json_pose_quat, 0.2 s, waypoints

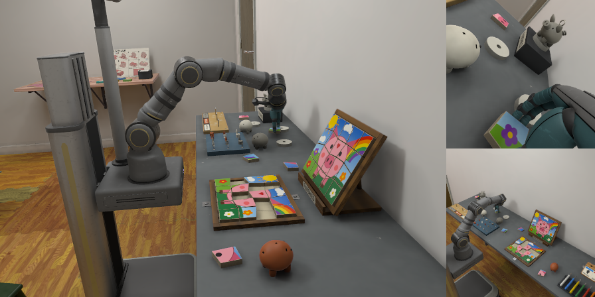R 555 145 33, -1 0 -100, 34 94 0, 40, tips 13 11 105, 20 62 106, 6 64 105. Base. Camera 259 -1147 420, 6 94 -33, 100 -8 -5
{"arm": {"position": [0.555, 0.145, 0.033], "rotation": [0.005, -0.173, -0.985, 0.001], "gripper": 0.040, "thumb": [0.013, 0.011, 0.105], "index": [0.020, 0.062, 0.106], "middle": [0.006, 0.064, 0.105]}, "base": [0.000, 0.000, 0.000]}

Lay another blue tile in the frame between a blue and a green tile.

{"arm": {"position": [0.541, 0.113, 0.078], "rotation": [0.005, -0.216, -0.976, 0.001], "gripper": 0.025, "thumb": [0.014, 0.020, 0.104], "index": [0.019, 0.058, 0.105], "middle": [0.006, 0.060, 0.104]}}
